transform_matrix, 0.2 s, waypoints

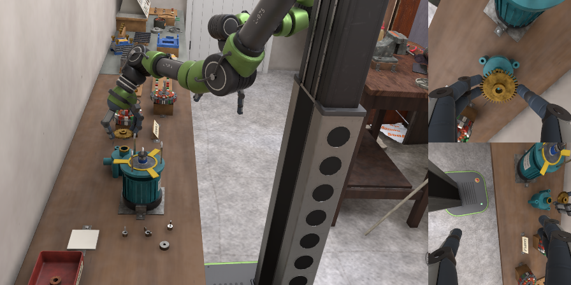R 152 -163 1040, 28 11 -95, 96 -4 28, 126, tips 0 -75 146, 12 74 147, -12 74 147. L 450 -147 940, 0 0 -100, 87 50 0, 56, tips 0 37 145, 12 -37 146, -12 -37 146. Base. Camera 388 1026 1607, -17 -85 -51, -99 14 9
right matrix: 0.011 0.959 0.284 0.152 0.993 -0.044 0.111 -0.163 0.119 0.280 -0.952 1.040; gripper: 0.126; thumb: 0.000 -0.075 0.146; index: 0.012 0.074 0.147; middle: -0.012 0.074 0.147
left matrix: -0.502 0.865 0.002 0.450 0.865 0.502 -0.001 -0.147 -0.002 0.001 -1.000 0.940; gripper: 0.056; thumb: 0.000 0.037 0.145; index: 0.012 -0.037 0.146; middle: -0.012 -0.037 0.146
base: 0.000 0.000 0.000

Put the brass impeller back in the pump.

right matrix: 0.011 0.959 0.285 0.152 0.993 -0.044 0.111 -0.163 0.119 0.281 -0.952 1.040
left matrix: -0.502 0.865 -0.001 0.446 0.865 0.502 0.002 -0.139 0.002 0.000 -1.000 0.997; gripper: 0.042; thumb: 0.000 0.020 0.141; index: 0.012 -0.023 0.144; middle: -0.012 -0.022 0.144
